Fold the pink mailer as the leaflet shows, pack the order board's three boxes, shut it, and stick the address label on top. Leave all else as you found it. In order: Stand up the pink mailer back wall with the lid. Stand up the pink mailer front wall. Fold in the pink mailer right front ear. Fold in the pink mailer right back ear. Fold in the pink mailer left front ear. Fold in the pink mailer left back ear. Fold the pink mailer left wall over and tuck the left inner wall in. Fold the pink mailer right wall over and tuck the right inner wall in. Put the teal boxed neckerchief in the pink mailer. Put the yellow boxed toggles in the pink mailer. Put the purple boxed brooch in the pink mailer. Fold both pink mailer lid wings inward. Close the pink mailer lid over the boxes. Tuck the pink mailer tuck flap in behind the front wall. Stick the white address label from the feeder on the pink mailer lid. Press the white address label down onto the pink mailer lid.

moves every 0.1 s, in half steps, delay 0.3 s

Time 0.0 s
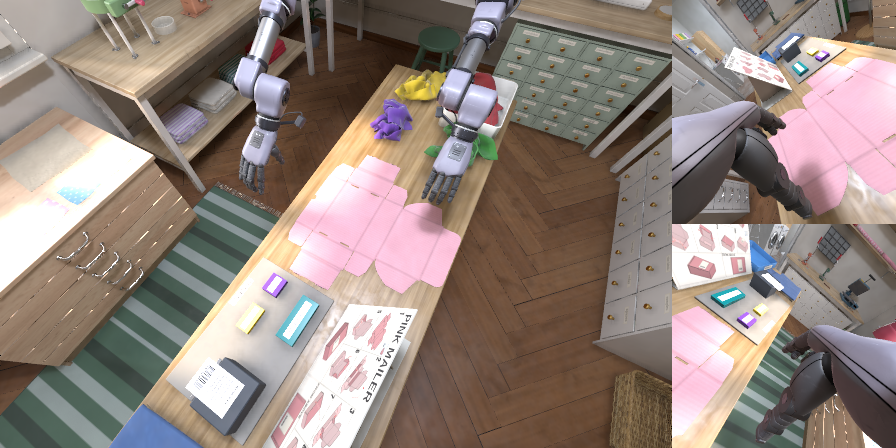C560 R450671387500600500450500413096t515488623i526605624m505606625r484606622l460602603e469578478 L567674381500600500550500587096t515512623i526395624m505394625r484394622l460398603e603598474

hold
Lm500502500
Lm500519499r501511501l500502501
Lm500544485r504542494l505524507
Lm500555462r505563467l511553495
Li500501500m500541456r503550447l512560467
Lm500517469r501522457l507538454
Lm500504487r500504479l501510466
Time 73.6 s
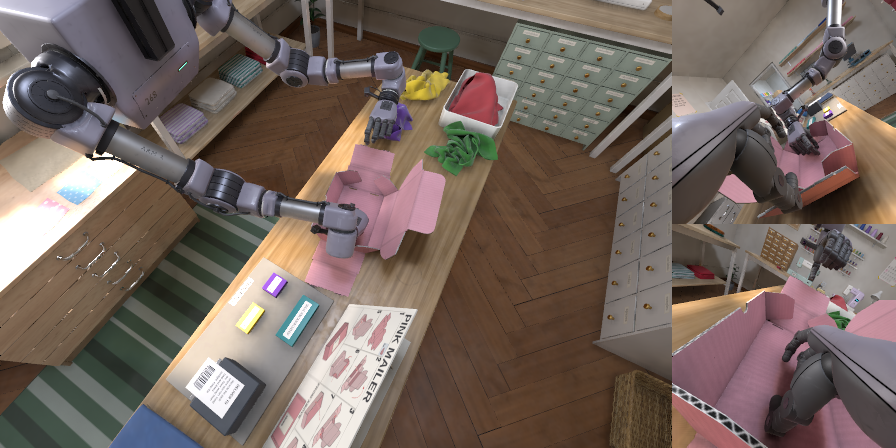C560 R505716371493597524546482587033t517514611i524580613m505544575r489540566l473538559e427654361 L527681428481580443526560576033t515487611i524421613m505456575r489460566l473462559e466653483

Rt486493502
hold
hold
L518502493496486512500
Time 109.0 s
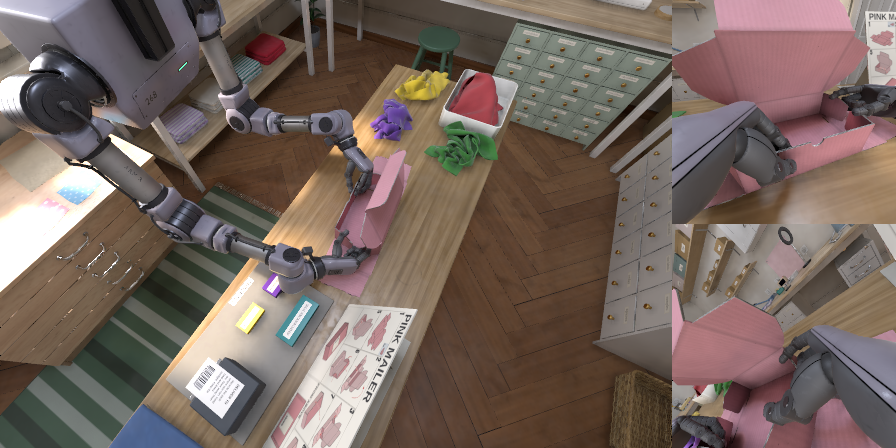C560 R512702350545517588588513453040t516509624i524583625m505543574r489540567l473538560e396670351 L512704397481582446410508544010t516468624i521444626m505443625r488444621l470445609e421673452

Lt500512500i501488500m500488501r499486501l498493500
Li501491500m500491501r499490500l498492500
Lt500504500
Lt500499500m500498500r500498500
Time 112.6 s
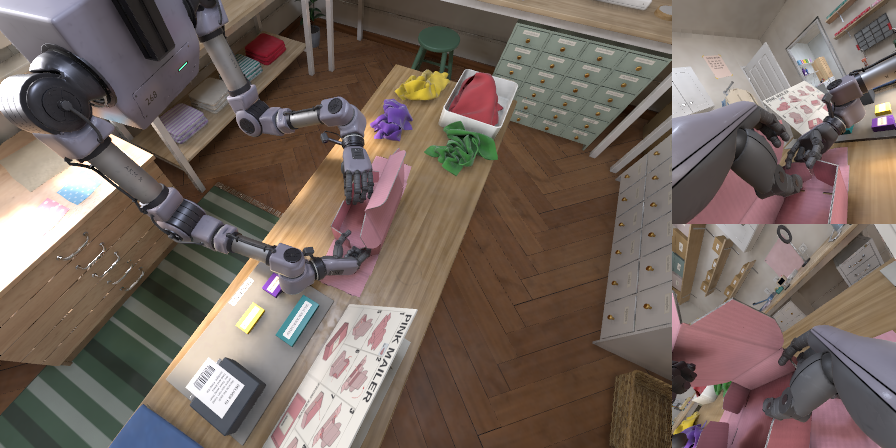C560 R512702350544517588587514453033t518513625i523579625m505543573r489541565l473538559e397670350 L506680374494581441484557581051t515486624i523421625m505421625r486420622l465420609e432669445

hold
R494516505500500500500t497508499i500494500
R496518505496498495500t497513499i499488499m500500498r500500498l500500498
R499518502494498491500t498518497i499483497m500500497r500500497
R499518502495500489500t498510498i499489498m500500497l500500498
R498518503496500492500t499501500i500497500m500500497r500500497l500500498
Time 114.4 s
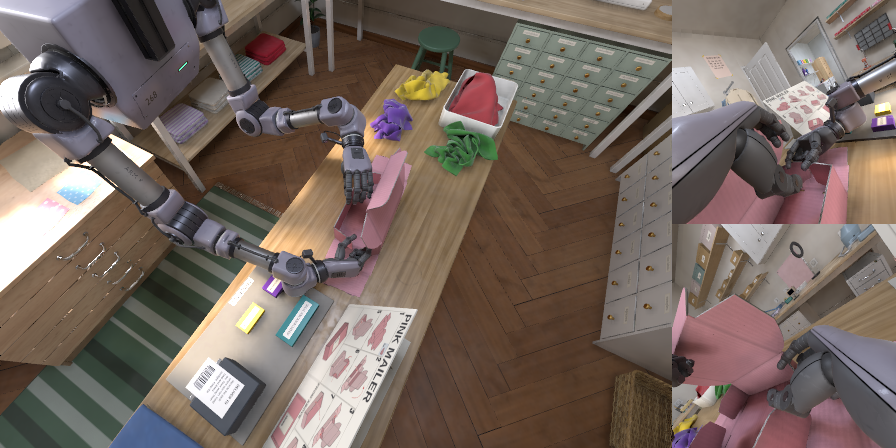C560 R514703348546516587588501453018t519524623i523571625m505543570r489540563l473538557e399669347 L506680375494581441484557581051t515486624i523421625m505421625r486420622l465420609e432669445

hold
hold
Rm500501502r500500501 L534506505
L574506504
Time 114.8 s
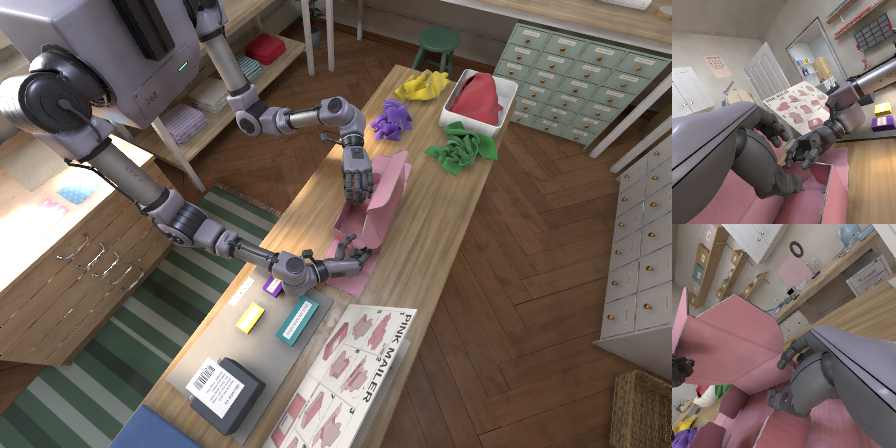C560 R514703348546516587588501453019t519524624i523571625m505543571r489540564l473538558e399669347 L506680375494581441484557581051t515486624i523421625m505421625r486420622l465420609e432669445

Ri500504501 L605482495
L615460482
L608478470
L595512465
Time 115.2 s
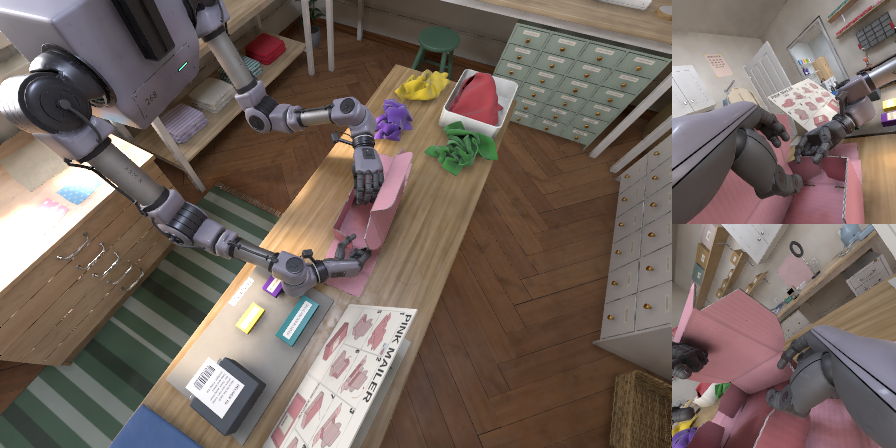C560 R514703349546516587588501453019t519523624i523572625m505543572r489540565l473538558e399669347 L517681375493581441484557581051t515486624i523421625m505421625r486420622l465420609e440667447

L567530472
Ri500502500 L547532480l500499500
L537532483
L525526489
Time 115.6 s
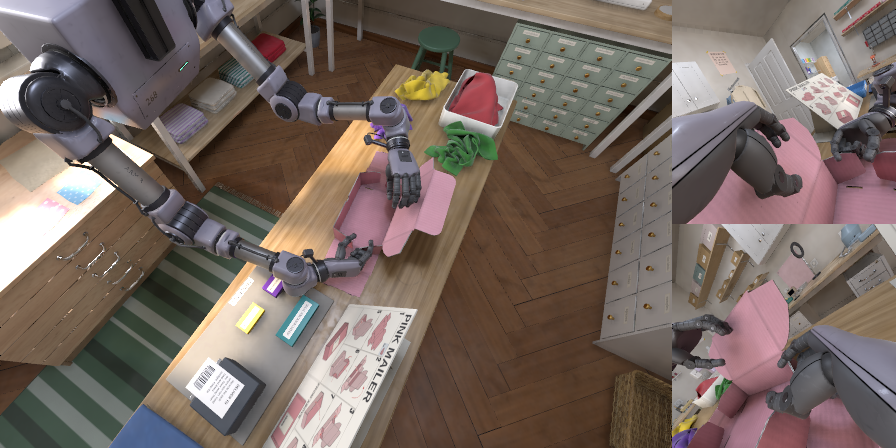C560 R514702349546516587588501453023t519522624i523574626m505544572r489540565l473538558e399669347 L539679368493581441484557580051t515486624i523421625m505421625r486420622l465421609e463653443

L495502504
L465488517500500500500
L450482521
L453476520
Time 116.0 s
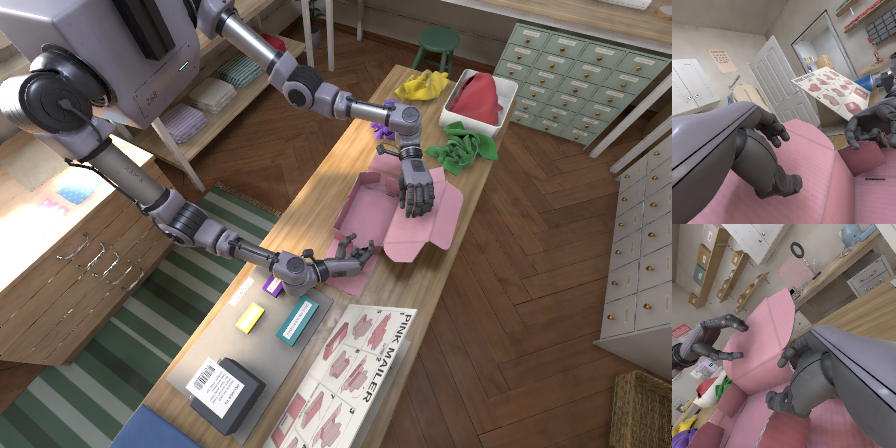C560 R515702349546516587588501453024t519521624i523575626m505544572r489540565l473538558e399669347 L547683364494581441484557580051t515486624i523421625m505421625r486420622l465420609e475639439

R491518506500500503500 L442484522
L398518532
L370546546503502500500
L419536567510512493500
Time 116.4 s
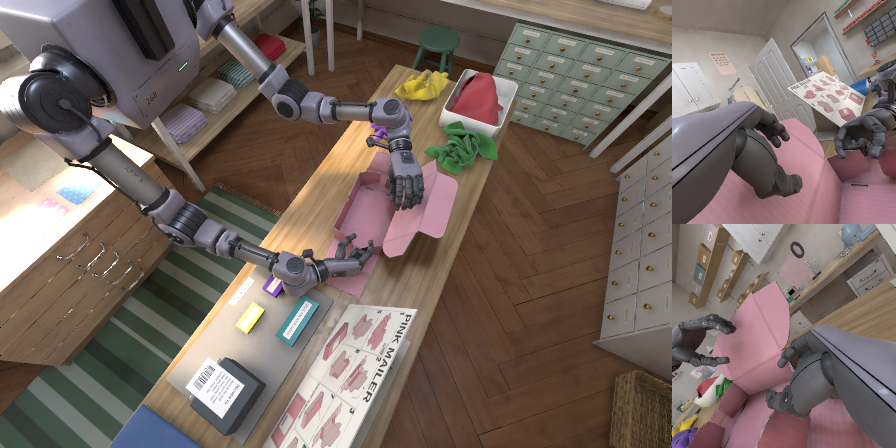C560 R514702349546516587588500453022t519522624i523575626m505544572r489540565l473538558e399669347 L536678369494581441485558580051t515486624i523421625m505421625r486420622l465420609e461654443

L493512581517522483500
L536500590520526480500
L534502592523526479500
L530504591523524479500
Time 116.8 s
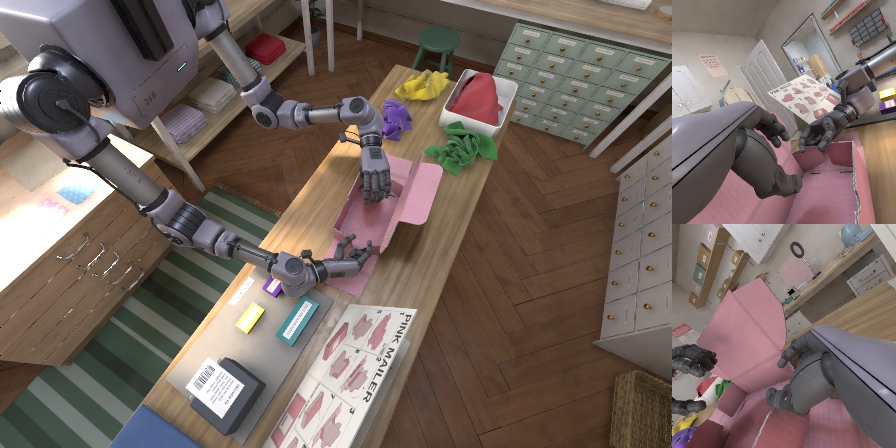C560 R514703348546516587588501453020t520525624i523574626m505544572r489540565l473538558e399669347 L520684379495584445491554584051t515486624i523421625m505421625r486420622l465420609e446665449

L531502587520524480500
L531502587520524480500
L531502587523522479500
L530502588523522479500
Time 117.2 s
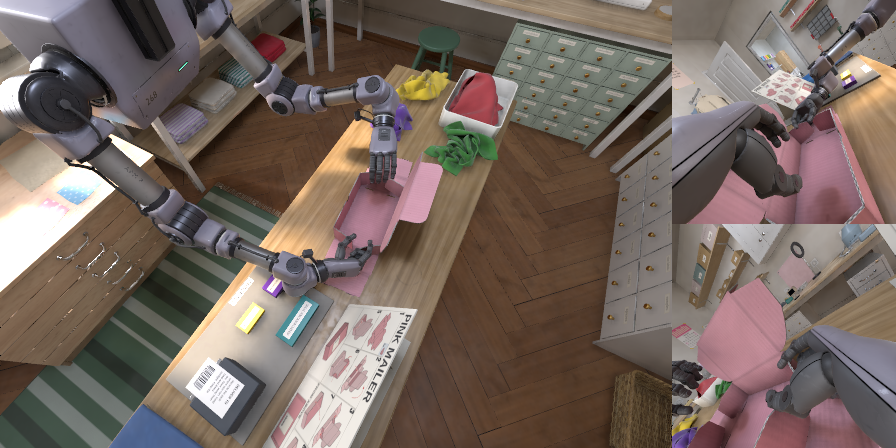C560 R514703349546516587588501453021t520523624i523573625m505544572r489540565l473538558e399669347 L528684399501592460515540590051t515486624i523421625m505421625r486420622l465420609e456661459

L529510583521522478500
L528542563520512480500
L524564535516502482500
L512548514508500489500
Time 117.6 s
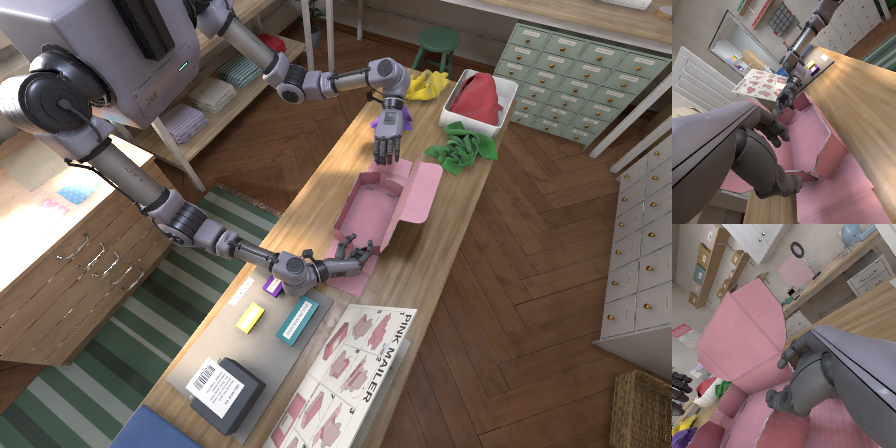C560 R514703349546516587588501453021t520523624i523573625m505544572r489540565l473538558e399669347 L536685418510596473536521591051t515486624i523421625m505421625r486420622l465420609e464656467

hold
hold
hold
hold
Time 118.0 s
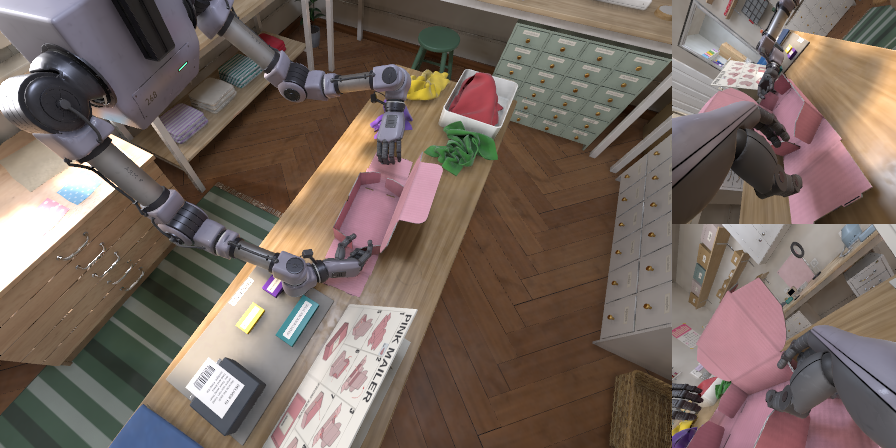C560 R514703349546516587588501453021t520523624i523573625m505544572r489540565l473538558e399669347 L541694425520596481541509591051t515486624i523421625m505421625r486420622l465420609e465655468

L496508502
L496544499
L494578495
L487564478
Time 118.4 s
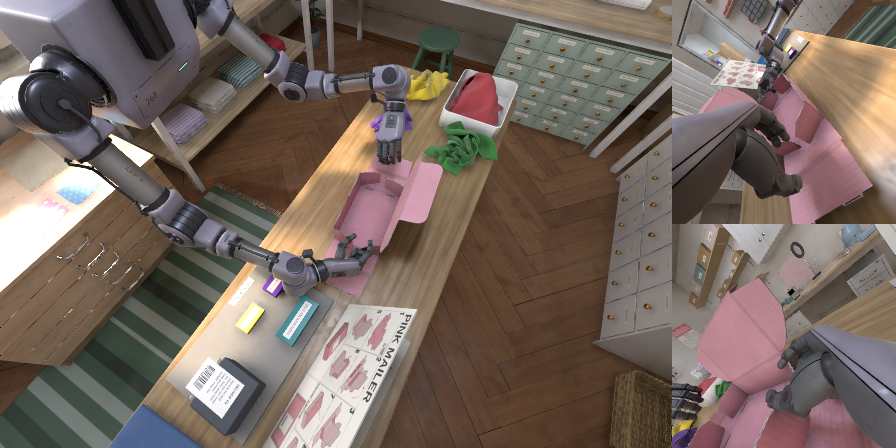C560 R514703349546516587588501453021t520523624i523573625m505544572r489540565l473538558e399669347 L541694425520596481541509591051t515486624i523421625m505421625r486420622l465420609e465655468

L478532462
L475508450
L472502450
R489518502 L479488467
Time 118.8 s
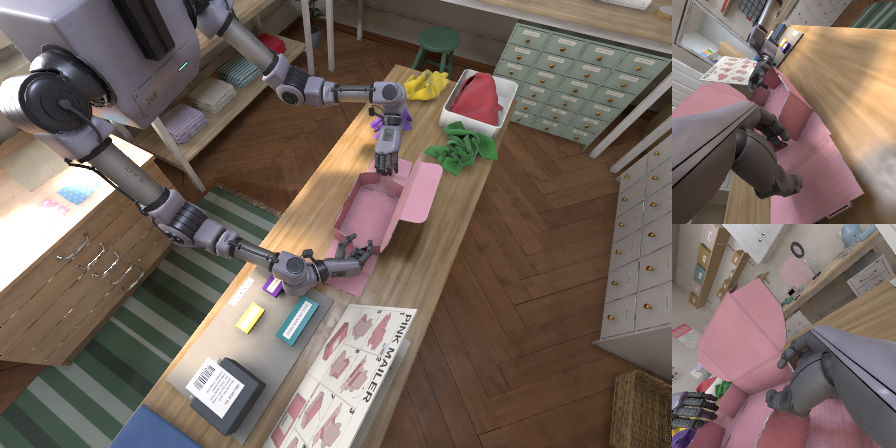C560 R514702349546516587588501453021t519523624i523573625m505544572r489540565l473538558e399669347 L539706421520596481541509591051t515486624i523421625m505421625r486420622l465420609e463657463

R488518499 L490474490
R487516501 L499458504r500499500
R487516501 L503446512
L509434529
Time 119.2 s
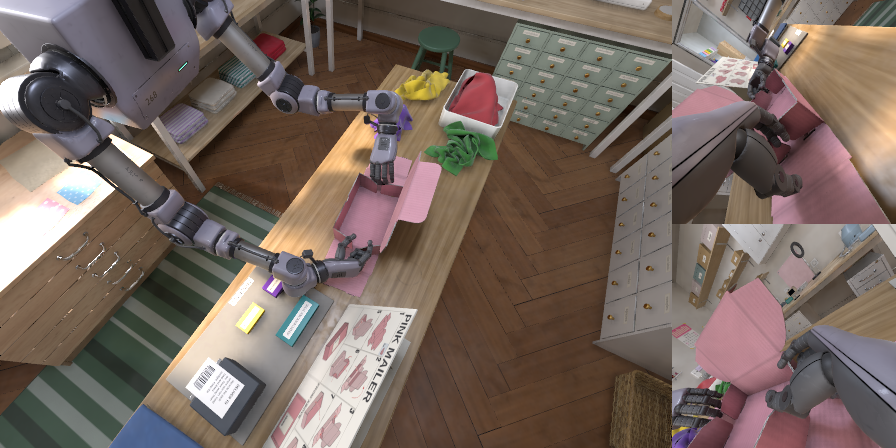C560 R514703348546516587588501453021t520523624i523573625m505544572r489540565l473538558e399669347 L535703413520596481541509591051t515486624i523421625m505421625r486421622l465420609e460659459

L516428546499498502500
L522450561490494507500
L526476566479490515500
L526488569475488517500
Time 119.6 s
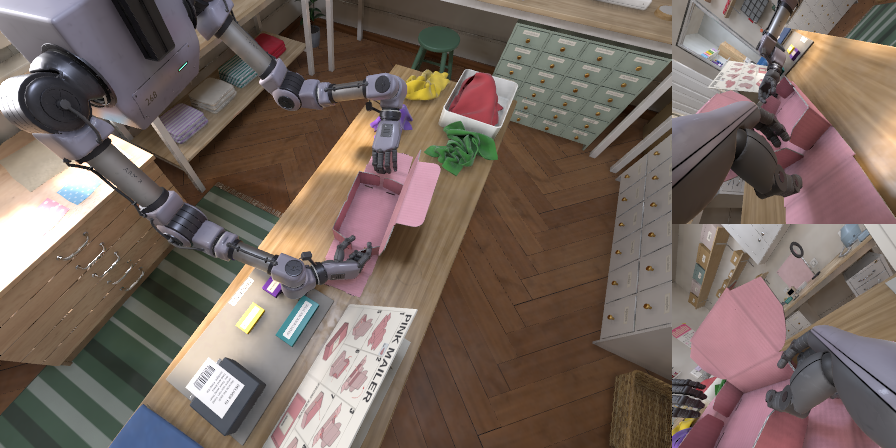C560 R513703347546516587588501453021t520523624i523574626m505544573r489540565l473538558e399669346 L537691417520596481541509591051t515486624i523421625m505421625r486420622l465420609e461658461

L524488565477488515500
L512494541485492511500
L503498517
hold
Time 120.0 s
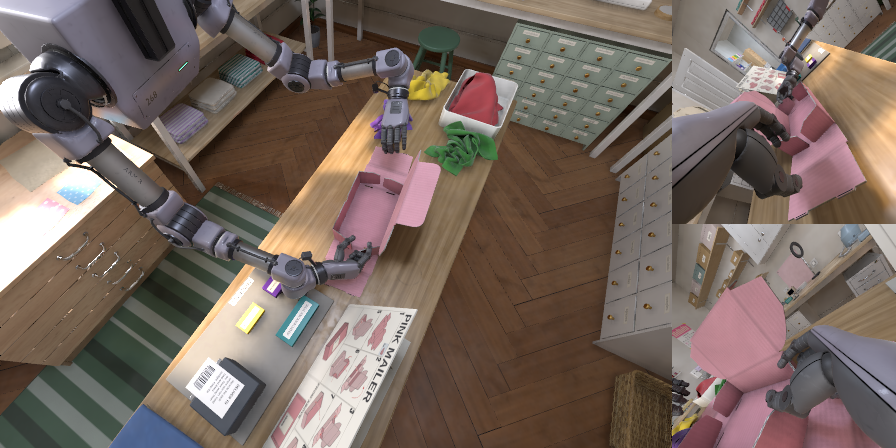C560 R514703347546516587588501453021t520523624i523574626m505544572r489540565l473538558e399669346 L543685430513594469532526591051t515486624i523421625m505421625r486420622l465420609e467652475

hold
hold
hold
L496504502
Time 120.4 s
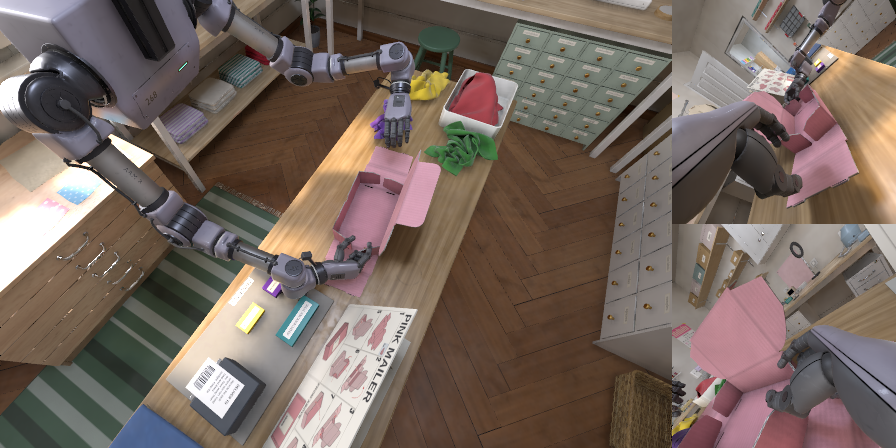C560 R513703347546516587588501453021t520523624i523574626m505544573r489540565l473538558e399669346 L544684433510593465529531590051t515486624i523421625m505421625r486420622l465420609e469650480

hold
L496502502
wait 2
R493514510 L510512524492496504500
R495514514 L523522547481494509500
R495514516 L529526558477492511500
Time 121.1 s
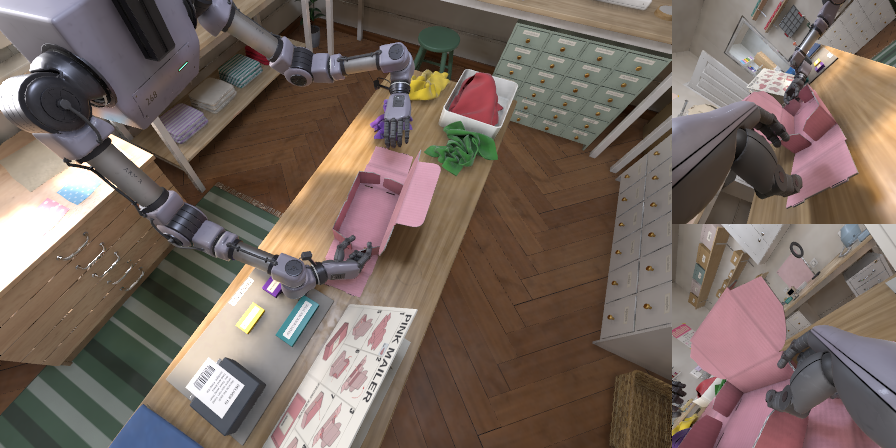C560 R513703347546516587588501453021t520523624i523574626m505544573r489540565l473538558e399669346 L544685433511593465529531591051t515486624i523421625m505421625r486420622l465420609e469650480

R495516516 L529530556481490509500
L520558544492486501500
L511588533501482496500
L503578522504486495500
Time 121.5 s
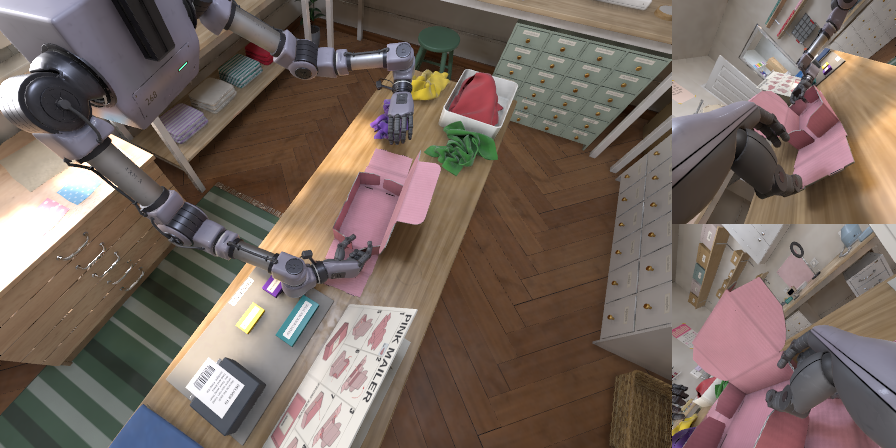C560 R514703348546516587588501453021t520523624i523574626m505544572r489540565l473538558e399669347 L548688440507589455524542587051t515486624i523421625m505421625r486420622l465420609e474644483

L500536510
L501508506
L496504505503500500500
hold
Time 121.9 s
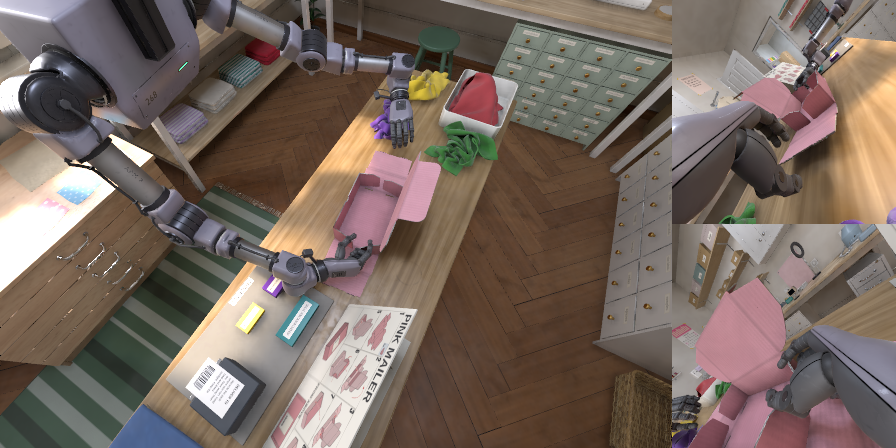C560 R514703349546516587588501453020t520524624i523573625m505544573r489540565l473538558e399669347 L551702447513587453515545588051t515486624i523421625m505421625r486420622l465420609e480636481

hold
hold
hold
L479510492496504499500
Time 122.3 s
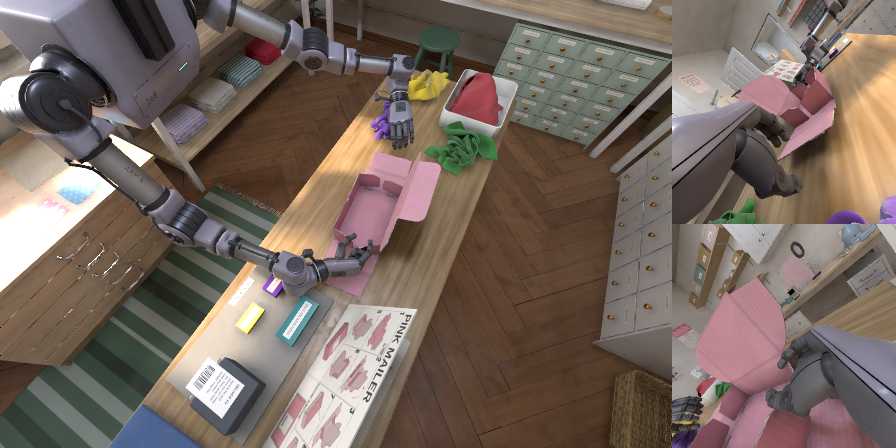C560 R514703349546516587588501453020t520523624i523573625m505544573r489540565l473538558e399669347 L552703447514588454515544588051t515486624i523421625m505421625r486420622l465420609e481636481

L461520482490508500500
L452526477490512500500
L458520477488512499500
L458520479488512499500
